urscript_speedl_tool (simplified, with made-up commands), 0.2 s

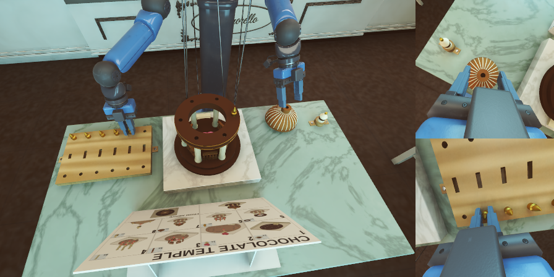R -290 617 421, 4 97 -26, -99 0 -13, 15. L 303 534 500, 24 85 -47, -89 0 -46, 63. Base. Camera 635, 0 85 53, 100 -1 0

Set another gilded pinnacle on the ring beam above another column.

right: speedl(in_tool([0.005, 0.001, -0.017, 0.00, 0.00, 0.00]), a=5)
right: rq_move(228)
left: speedl(in_tool([0.000, 0.000, 0.000, 0.00, 0.00, 0.00]), a=5)
left: rq_move(84)
set_base([0.000, 0.000, 0.00])
